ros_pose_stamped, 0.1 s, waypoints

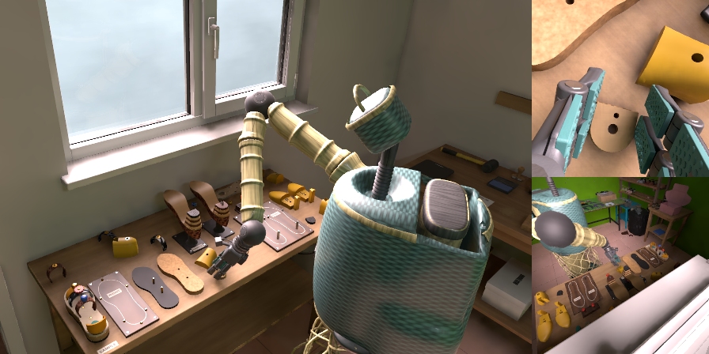R 541 3 31, 53 3 -85, 5 -100 0, 39. Base. Camera 54 1133 1151, 24 -83 -51, -94 -32 7
pose: {position: {x: 0.5411, y: 0.0035, z: 0.0306}, orientation: {x: -0.961, y: -0.026, z: -0.274, w: 0.008}}
gripper: {position: 0.0391}
base: {forward: 0.0000, left: 0.0000, turn_left: 0.000}

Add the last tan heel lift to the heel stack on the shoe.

pose: {position: {x: 0.5413, y: 0.0033, z: 0.0444}, orientation: {x: -0.961, y: -0.026, z: -0.275, w: 0.008}}
gripper: {position: 0.0293}
base: {forward: 0.0001, left: 0.0000, turn_left: 0.001}
